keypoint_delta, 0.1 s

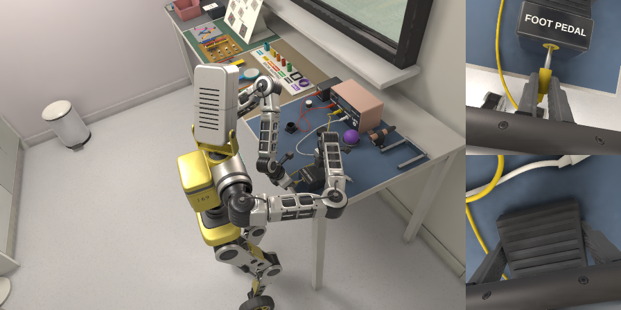R 196 1135 873, -9 99 -4, 38 0 -92, 91. L 57 1095 815, 45 87 18, 39 0 -92, 14. Base. Camera 1153, -13 73 67, 98 18 0

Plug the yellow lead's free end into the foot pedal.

R500500500504500491496500509 L504500502495500511506500487 B500500500
